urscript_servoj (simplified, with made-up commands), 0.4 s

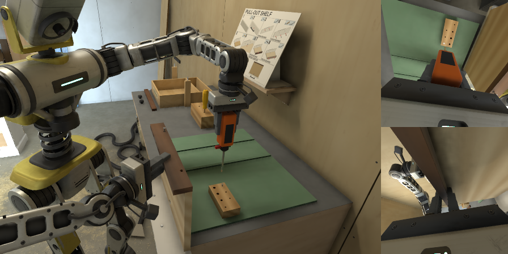R joints 68 54 -97 114 28 22 127, 407 -13 1055, 22 98 0, 0 0 -100, 14. L joints 107 34 -104 81 105 -88 -4, 512 178 1079, -1 0 -100, -76 -65 1, 42. Torso joints 468. Base. Camera 665 -452 1431, -35 81 -48, 91 40 2
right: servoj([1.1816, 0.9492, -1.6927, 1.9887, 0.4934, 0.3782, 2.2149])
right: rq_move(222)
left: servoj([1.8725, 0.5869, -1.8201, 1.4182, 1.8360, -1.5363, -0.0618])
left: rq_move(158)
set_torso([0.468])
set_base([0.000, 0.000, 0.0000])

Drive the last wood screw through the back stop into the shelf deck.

right: servoj([1.1841, 0.9473, -1.6977, 1.9856, 0.4904, 0.3773, 2.2176])
right: rq_move(255)
left: servoj([1.8351, 0.5713, -1.8280, 1.3929, 1.8131, -1.5008, -0.0724])
left: rq_move(181)
set_torso([0.469])
